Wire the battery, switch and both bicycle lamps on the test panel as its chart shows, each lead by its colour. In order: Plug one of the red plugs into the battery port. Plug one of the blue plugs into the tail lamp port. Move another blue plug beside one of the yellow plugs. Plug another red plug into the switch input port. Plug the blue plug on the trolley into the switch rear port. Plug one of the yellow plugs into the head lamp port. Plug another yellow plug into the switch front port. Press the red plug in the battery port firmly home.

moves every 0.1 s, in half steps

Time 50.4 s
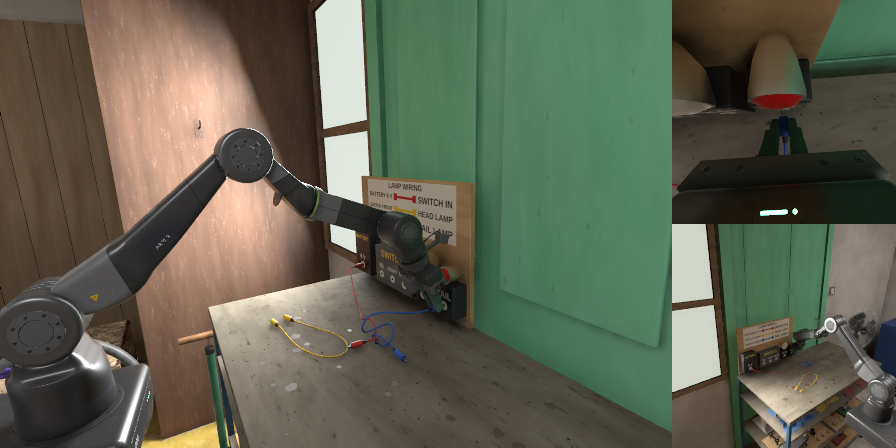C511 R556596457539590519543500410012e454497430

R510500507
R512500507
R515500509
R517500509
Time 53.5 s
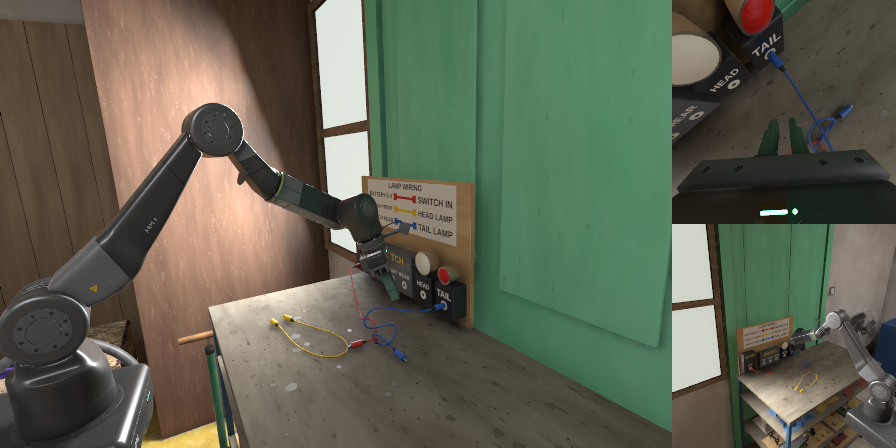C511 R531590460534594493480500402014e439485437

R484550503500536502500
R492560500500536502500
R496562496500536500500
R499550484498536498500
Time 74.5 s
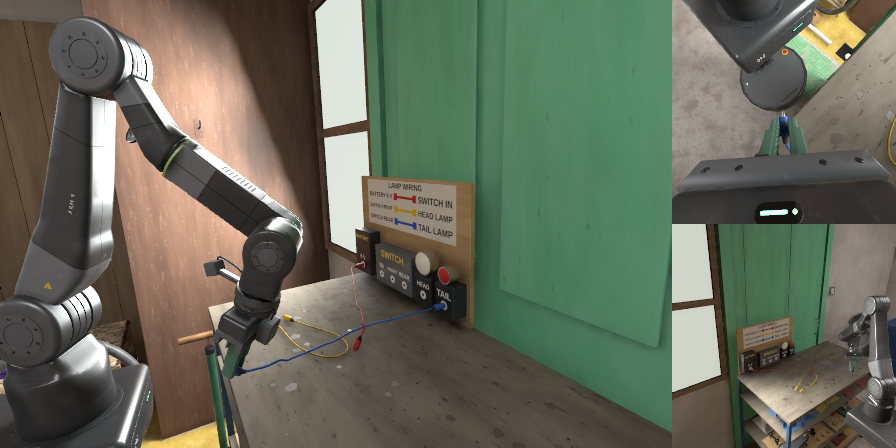C511 R451584385459591512529500596012e416460395

hold
hold
hold
hold
hold
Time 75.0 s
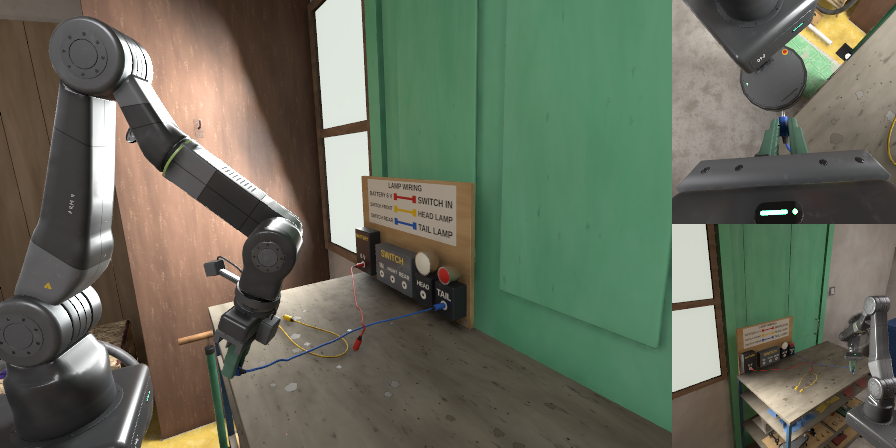C511 R451584385459591512529500596012e416460395

R483498525
R467496550
R458496565500498498500
R456496569
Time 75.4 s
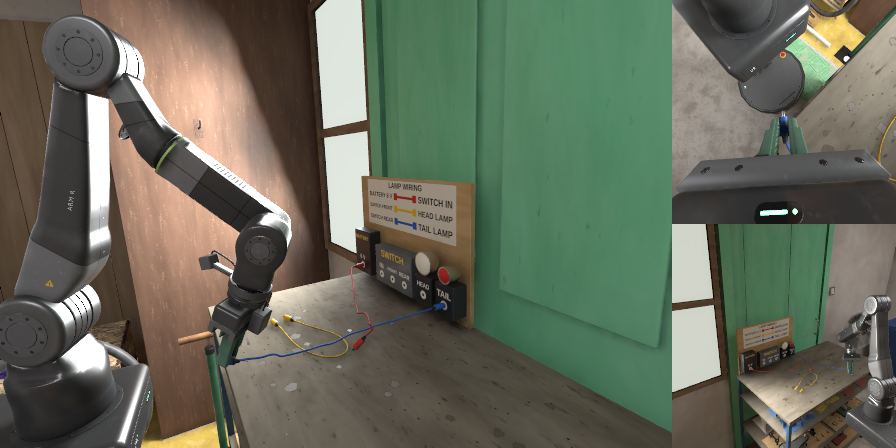C511 R445584394460591511528501596012e411458399

R454494573500498500500
R454496575500496502500
R460498576
R467502578502498500500
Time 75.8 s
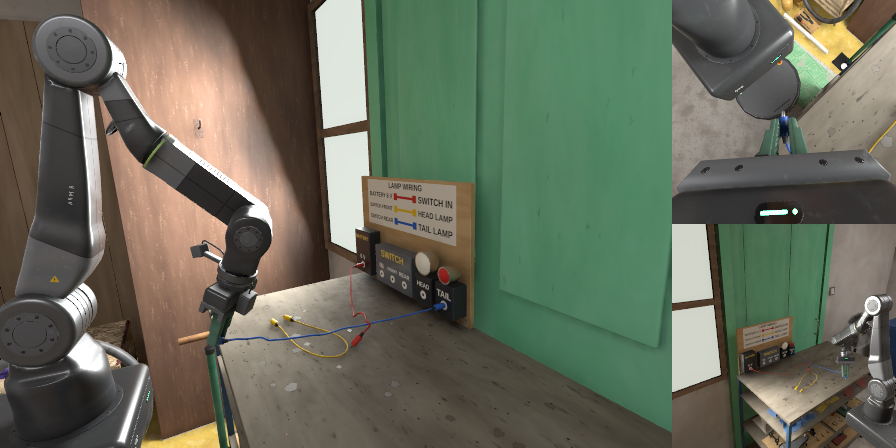C511 R437583409459591510526501597012e403456404

R471506582502496500500
R473508584
R475508584500498500500
R477510582500496500500
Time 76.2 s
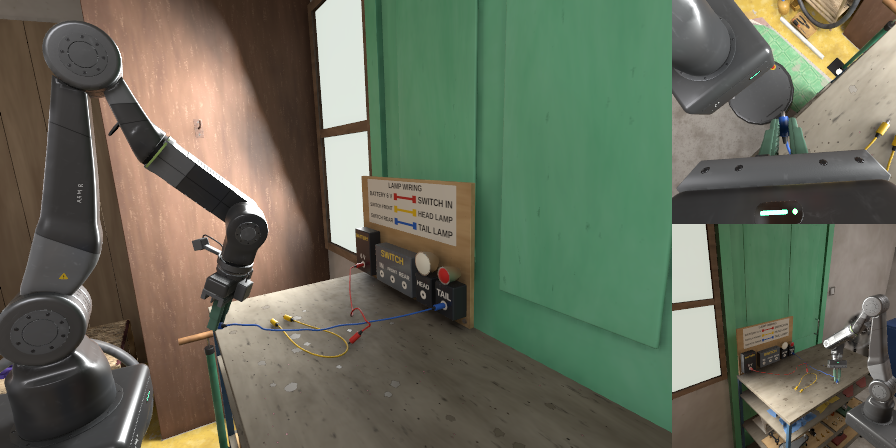C511 R430584428459591509524501597012e400456411

R479514581502496500500
R485518577502496502500
R492526569502498504500
R500538562502498504500
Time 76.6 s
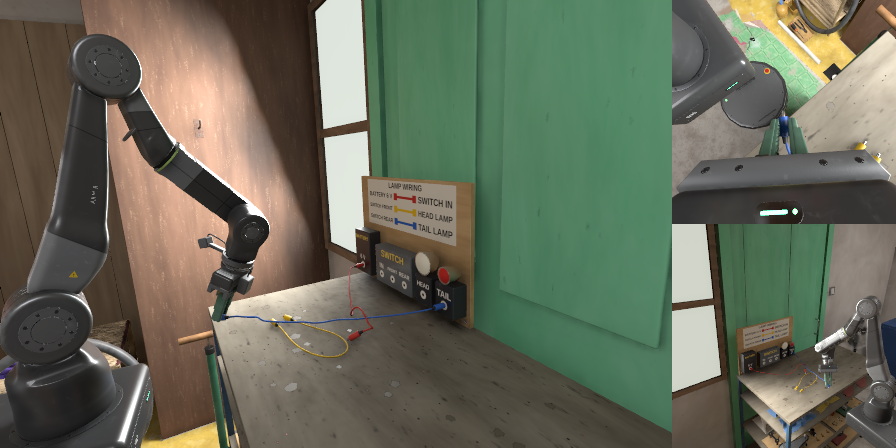C511 R427588445458590508520501598012e403459420

R503542558502498504500
R501542556502498506500
R501542556502498506500
R503542552500498504500
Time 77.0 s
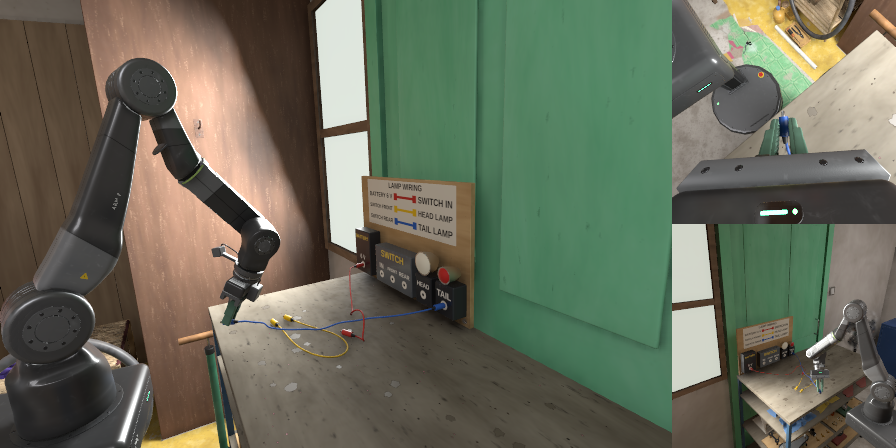C511 R427597457454588508518500598012e411465432

R502536538
R501530522
R501526512502500500500
R500524506
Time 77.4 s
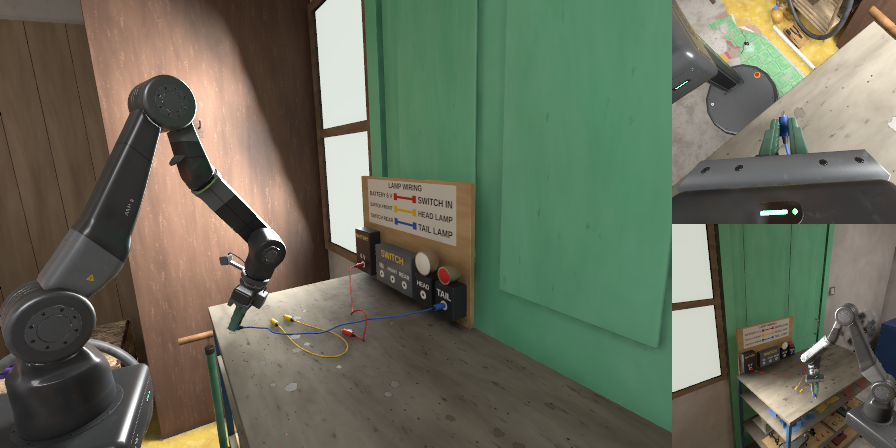C511 R428604463453588508518500598012e416471439

R500524502
R498522500
R498514500
hold
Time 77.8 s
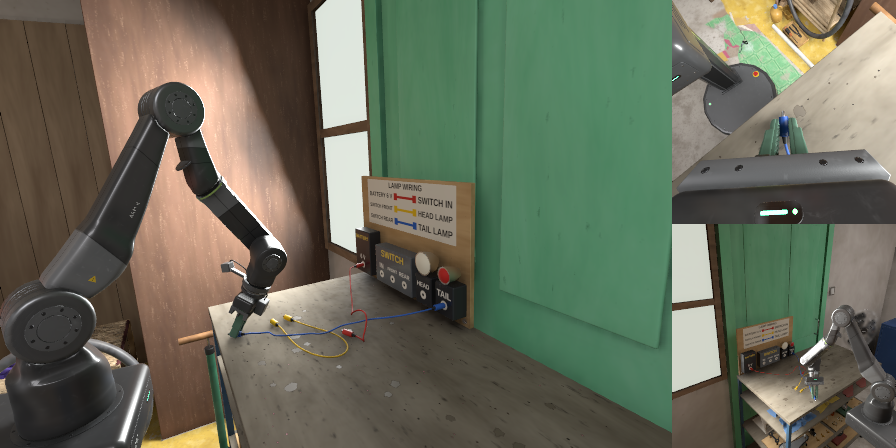C511 R428608463453588509518500598012e418473441

hold
R498502502500500500518
hold
hold
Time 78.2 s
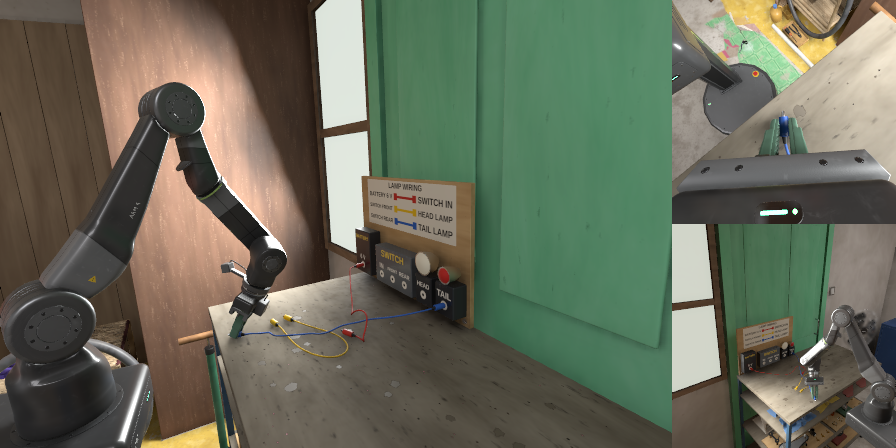C511 R428608463453588509518500598012e418473442

hold
R500496502
R500474502500502500500
R508452500500504500500
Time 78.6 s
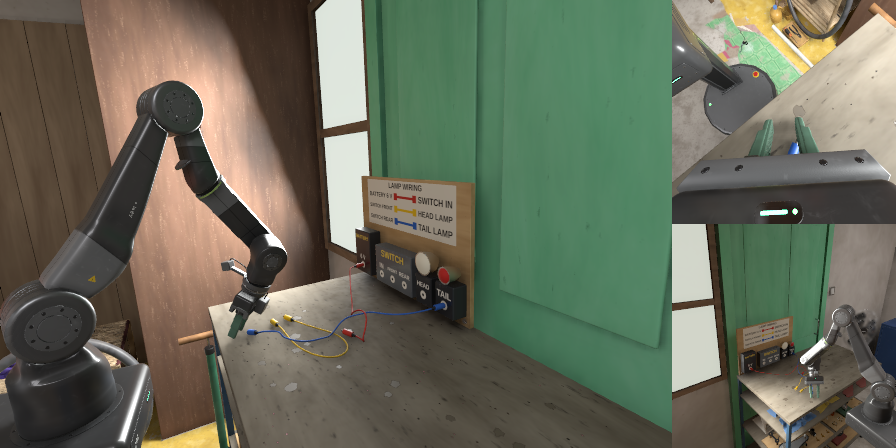C511 R429606463453588509519500598030e417472440

R538450496500510498500
R572460494498516498500
R590474493498518498500
R596482492500516498500
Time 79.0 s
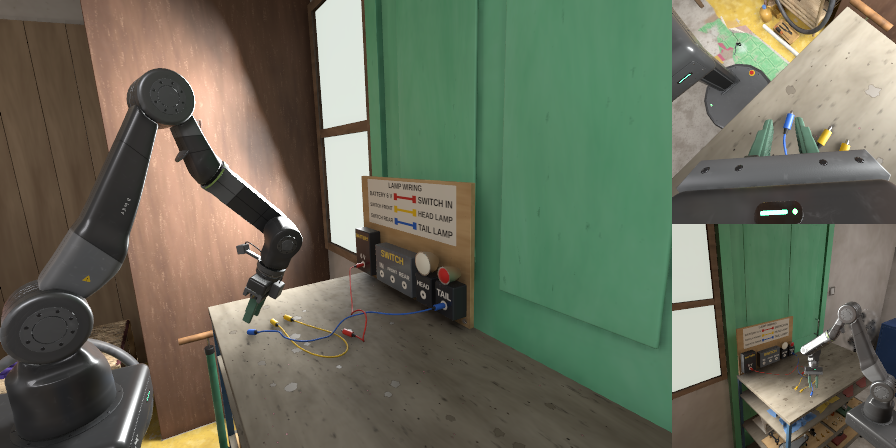C511 R443596461455588513529500596030e418469433

R598486490500516498500
R598486490498518498500
R598484490498518498500
R598484490500518498500
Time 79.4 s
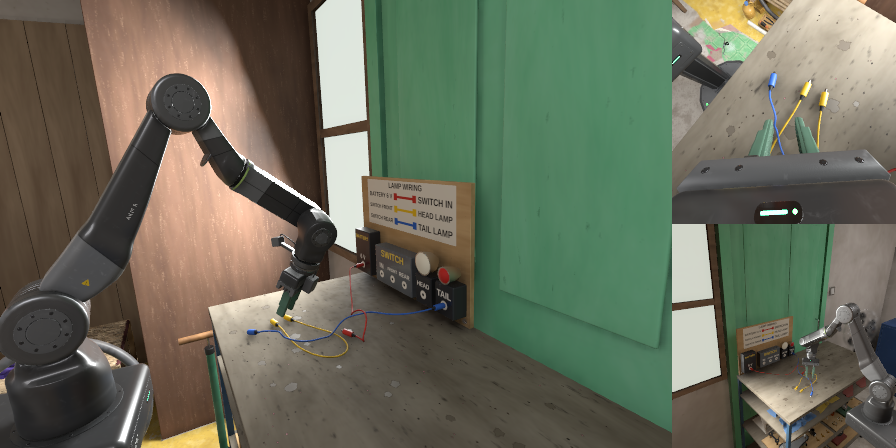C511 R465592459458589518541501591030e428473429

R596486492500518498500
R596486492498518496500
R598484490498516496500
R596488490500516498500
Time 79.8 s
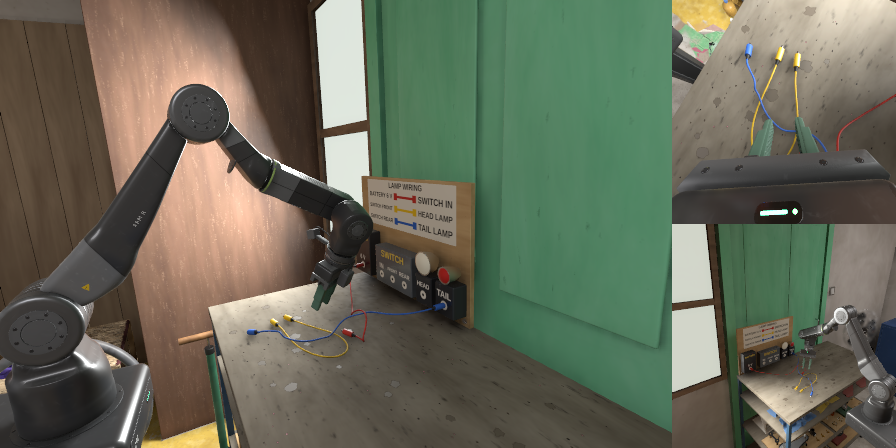C511 R487589456462590523553501585030e437479426

R584514491500518498500
R568540494498518498500
R538550498498514498500
R510548499500510498500
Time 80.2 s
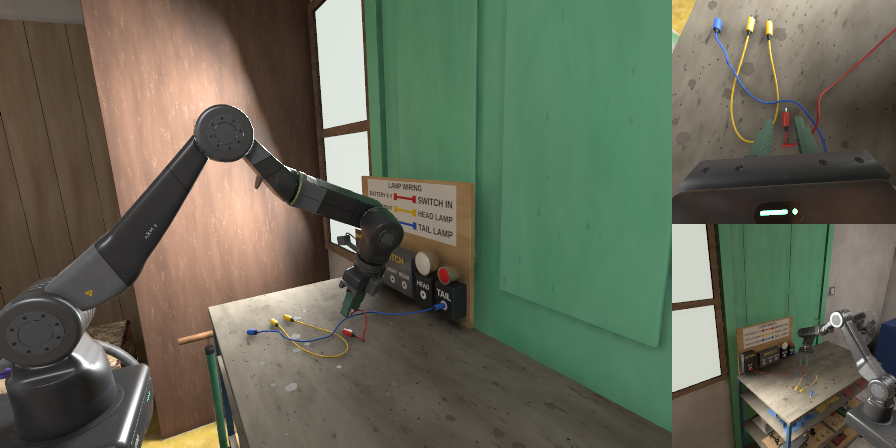C511 R503595455466590527563501577030e447488426

R496528502
R496510502
R498500502500500498500
hold
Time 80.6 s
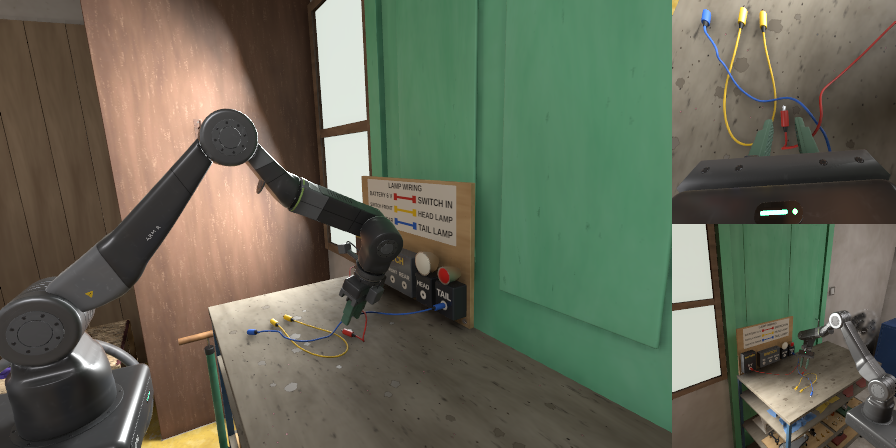C511 R502599455467590528565501576030e449489426

R496504502500500498489
R492526506500502498500
R488546509500506498500
R490548507
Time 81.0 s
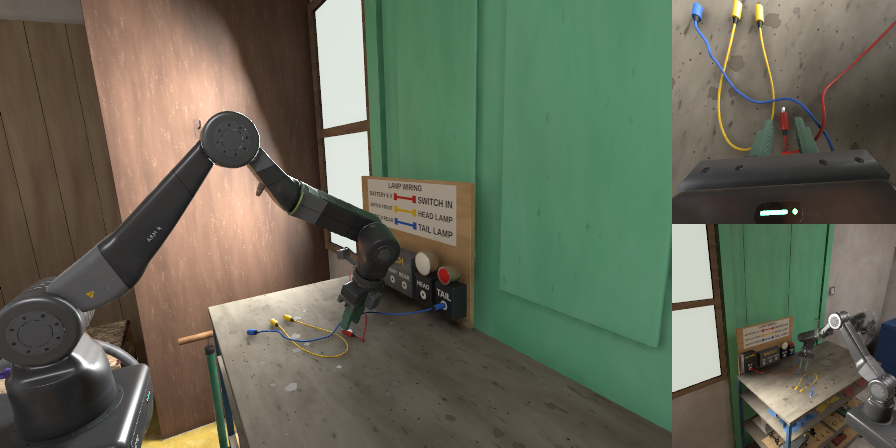C511 R501604456469591528567500575022e449490427

R494536504
R496518502
hold
hold
